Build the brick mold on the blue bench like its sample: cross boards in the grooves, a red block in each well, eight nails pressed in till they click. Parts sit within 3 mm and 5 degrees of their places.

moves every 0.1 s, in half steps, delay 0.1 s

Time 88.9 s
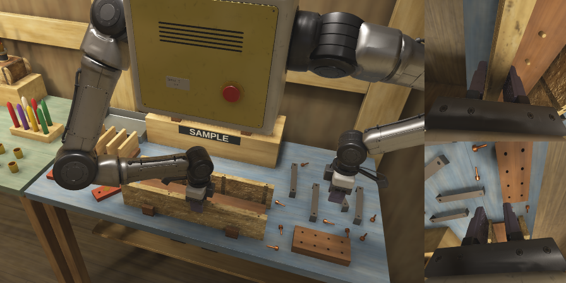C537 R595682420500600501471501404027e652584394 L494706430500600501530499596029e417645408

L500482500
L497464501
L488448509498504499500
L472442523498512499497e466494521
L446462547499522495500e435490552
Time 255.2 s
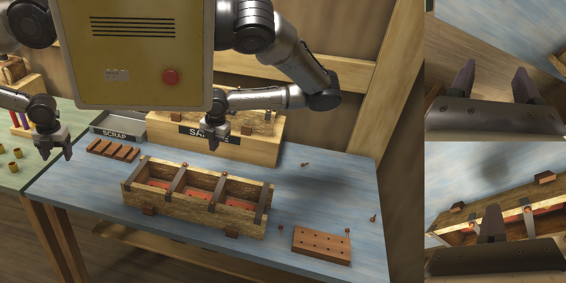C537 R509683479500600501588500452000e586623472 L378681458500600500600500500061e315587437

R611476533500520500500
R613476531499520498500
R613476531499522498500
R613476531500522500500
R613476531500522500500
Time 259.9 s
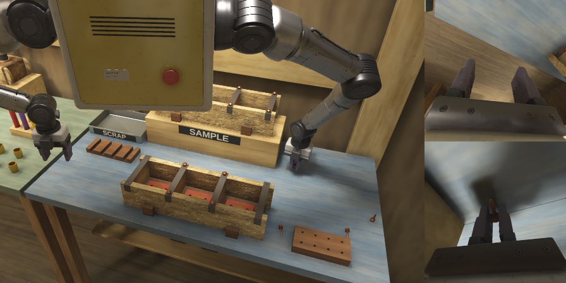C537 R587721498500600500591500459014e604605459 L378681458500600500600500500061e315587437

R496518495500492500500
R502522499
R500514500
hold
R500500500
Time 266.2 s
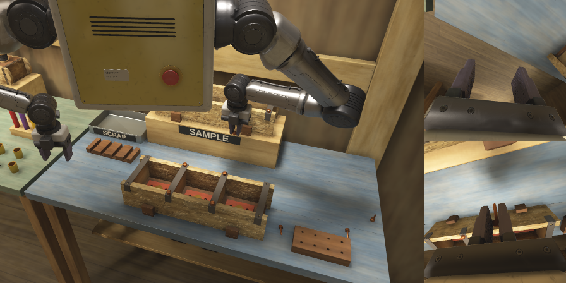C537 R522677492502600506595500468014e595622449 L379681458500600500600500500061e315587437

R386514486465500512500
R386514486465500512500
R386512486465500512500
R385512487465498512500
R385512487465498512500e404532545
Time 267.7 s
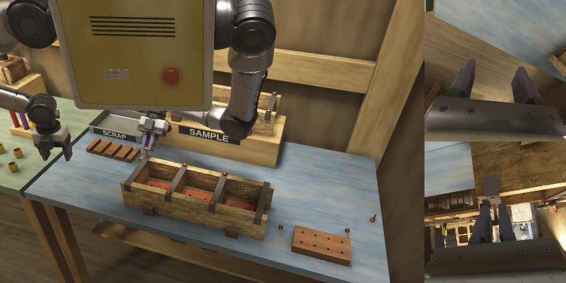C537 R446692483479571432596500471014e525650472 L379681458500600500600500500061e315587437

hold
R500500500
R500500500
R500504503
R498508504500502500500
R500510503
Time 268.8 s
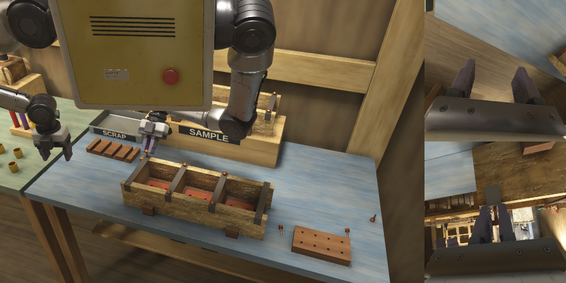C537 R446695484479570432595500470014e524650472 L378681458500600500600500500061e315587437

hold
R500504500
hold
hold
R500504500502500499510
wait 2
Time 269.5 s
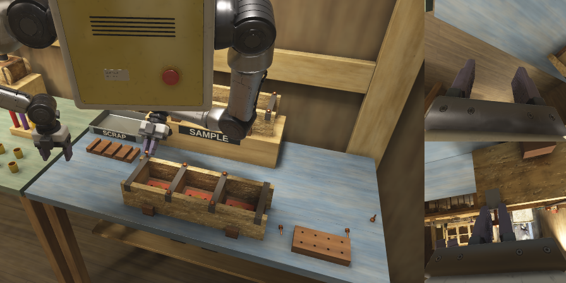C537 R446697484479570432595500470014e524650472 L379681458500600500600500500061e315587437

R500500500501500502500
R500492500
R500478500
R500466500506500498500
R499462498514500495500
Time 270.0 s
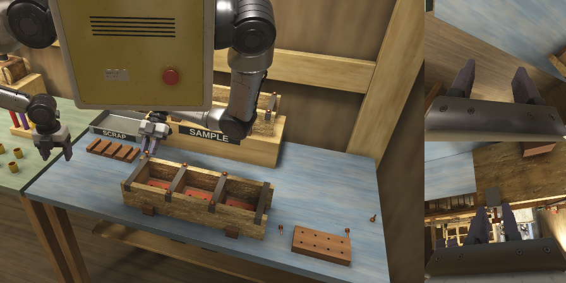C537 R446695484479571433595500470024e524650472 L379681458500600500600500500061e315587437

R499470496529500491477
R499486496548500485500e513502497
R499496496558500481500e509502495
R498496494561500481500
R497494497556500482500
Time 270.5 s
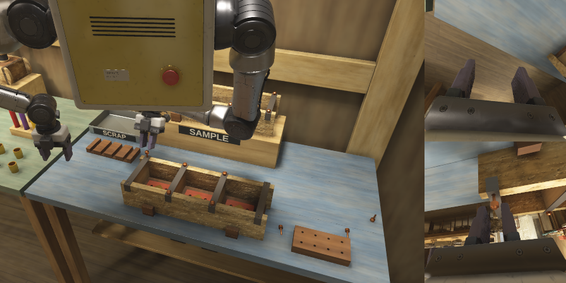C537 R446689483488591460595500470017e528650472 L379681458500600500600500500061e315587437

R499496498548500485500
R499502498536500490500
R499514498522500494500
R500522500510500496500
R501522502
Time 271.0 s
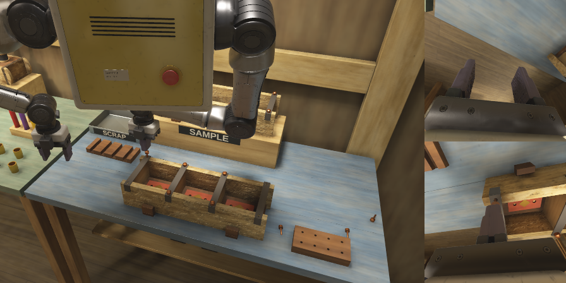C537 R446689482499600499595500470000e527650472 L378681458500600500600500500061e315587437

R502520499
R502520499
R502526499
R501524502
R503530500
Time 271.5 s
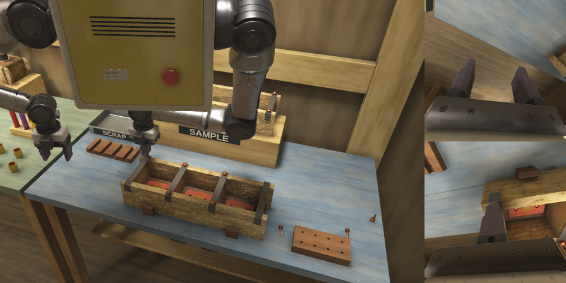C537 R445694482500600500595500470000e527650471 L379681458500600500600500500061e315587437

R503534500
R501528502
hold
hold
R503506500
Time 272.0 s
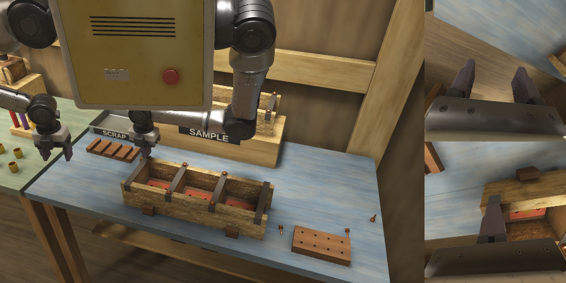C537 R446696482500600500595500470000e526650471 L379681458500600500600500500061e315587437

R508492501502504499500
R533476492504516499500
R561466481507530496500
R588476470510544494500e571510448
R603490466510552494527e584508432
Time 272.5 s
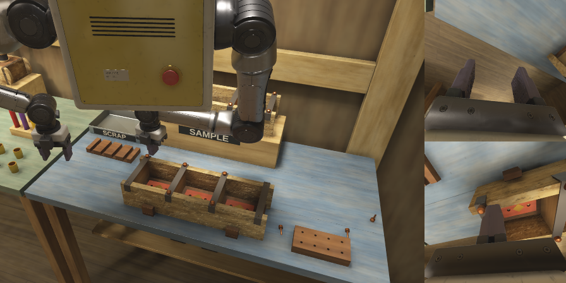C537 R455691480502600504589500455000e533651468 L379681458500600500600500500061e315587437

R612498463512556492500
R613500465512556489500
R612502463509556489500
R612504463508556488500
R613504462507558486500
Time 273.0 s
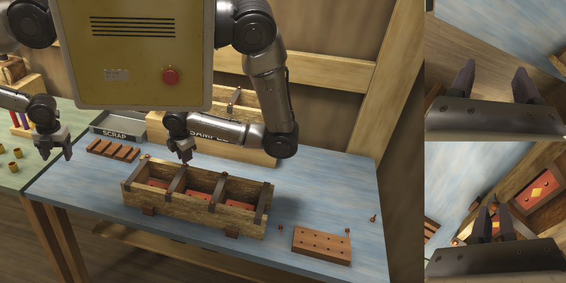C537 R484690470514599510555500416020e555650450 L378681458500600500600500500061e315587437

R612502460505556485500
R612502460504556486500
R612502460502556485500
R612502460500556484500
R609502460500556484500
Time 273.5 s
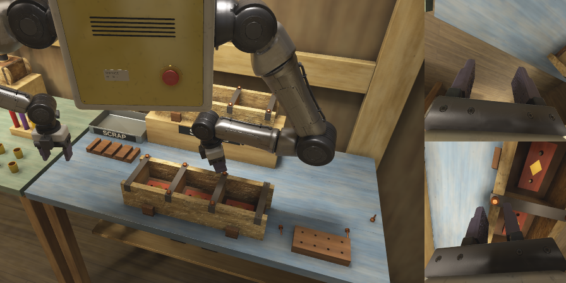C537 R515691459530595501505500400027e576641432 L379681458500600500600500500061e315587437

R610502459500556484500
R609502457498556486500
R609502457494556487500
R608502459494556487500
R608502459492556488500
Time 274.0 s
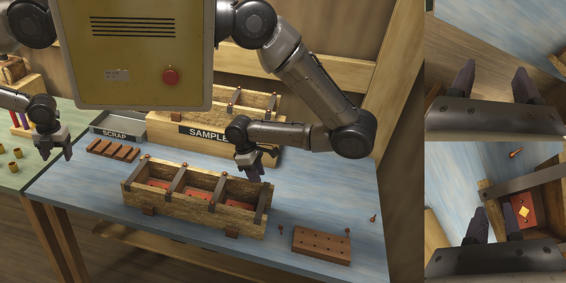C537 R545691448538590480453500412027e593624420 L379681458500600500600500500061e315587437

R606500457489556488500
R606500457489556488500
R606500457489556491500
R603502457488556492500
R603502457486556493500
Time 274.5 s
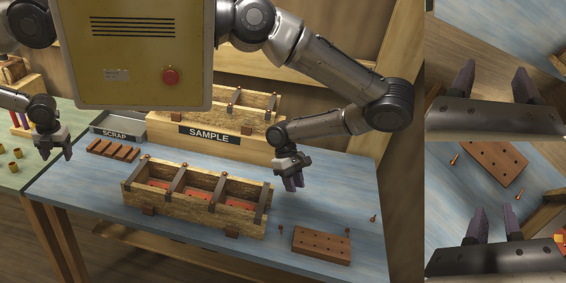C537 R574692436528584453415500448027e607602417 L378681458500600500600500500061e315587437

R602500458486554496500
R603500460486556496500
R600506463486556496500
R595518462487554498500
R586542464489548499500
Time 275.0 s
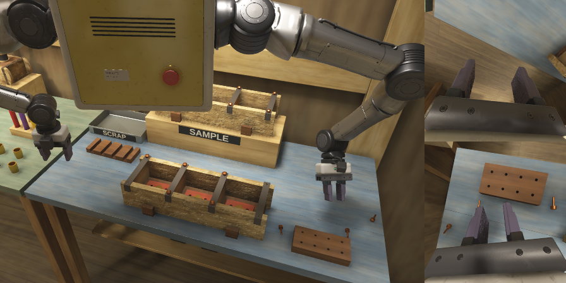C537 R602693425502575434400500498027e614584424 L379681458500600500600500500061e315587437

R573564471490540501500
R544576480493526504500
R519574491496514501500
R505558496
R499538498
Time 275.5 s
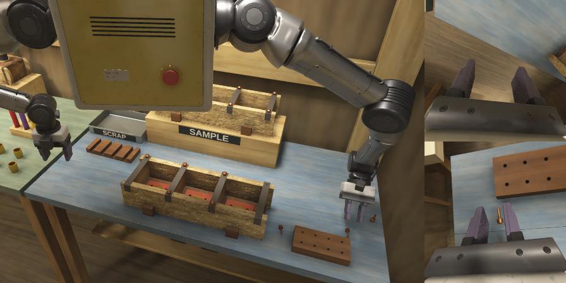C537 R616710420482571432403500526027e606603417 L378681458500600500600500500061e315587437

R498518501500498500500
hold
hold
hold
R498500501491500502500
R500500503481500506500
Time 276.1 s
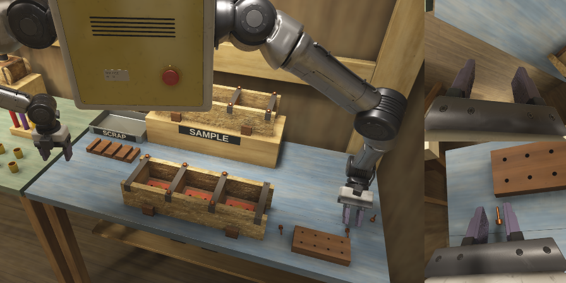C537 R615713420482571432403500525027e603609418 L379681458500600500600500500061e315587437

R501502504470498508500
R501504504465498509500
R500520506476500506500
R500536503489500502500
R499538498
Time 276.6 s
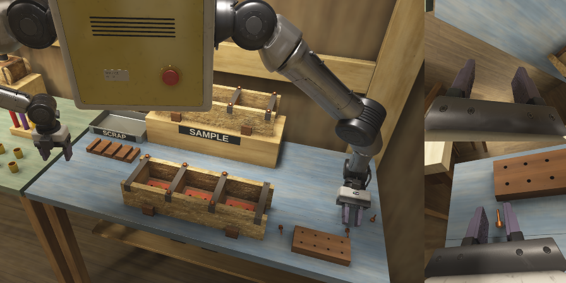C537 R616715421479552417403500525027e596621427 L379681458500600500600500500061e315587437

R498530501498498501473
R501516502
hold
hold
hold
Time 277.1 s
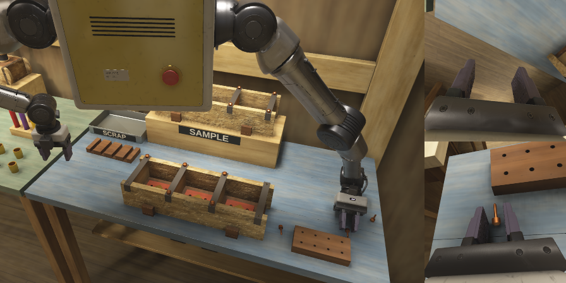C537 R616721421479550416403500524026e590629433 L378681458500600500600500500061e315587437

hold
hold
hold
R500498500
R500484500
R499468498502500499500
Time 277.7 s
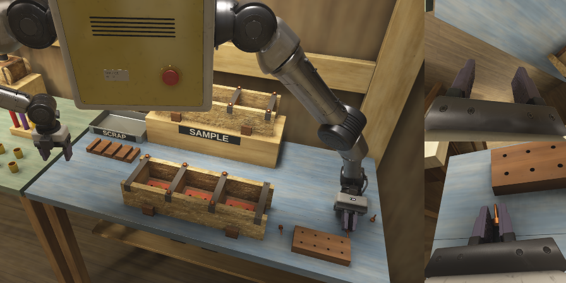C537 R616721421479550416403500524014e590629433 L378681458500600500600500500061e315587437

R493450495506498498500
R483440496511494498500
R469448495521486497500
R449466494531480496500
R434476491539476495500
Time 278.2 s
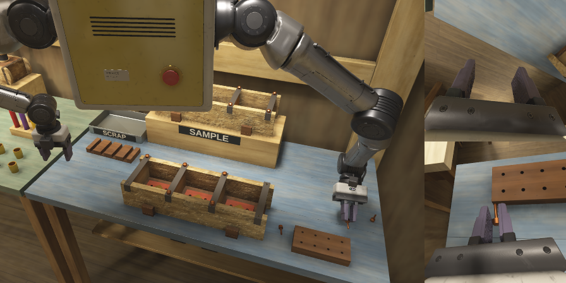C537 R611708420488561422401501516014e603611421 L379681458500600500600500500061e315587437

R424480489548470497500
R416480492555466499500
R410478494556466504500e525424504
R408478493555466508500e517444504
R414478493552468513500e504464480
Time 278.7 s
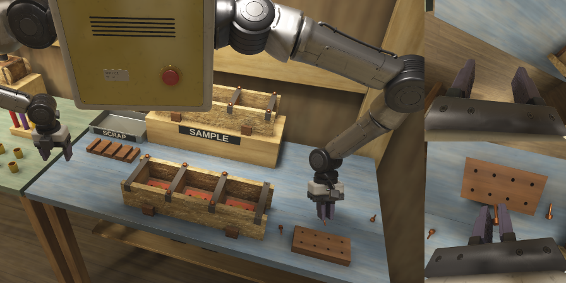C537 R589702418507590457401501486014e612588416 L378681458500600500600500500061e315587437

R420478493547472514500e497478466
R424478495544472514500e497484476
R422478496544470514500e498496491
R419476496544470517500e496500490
R413474494545468524500e493504480
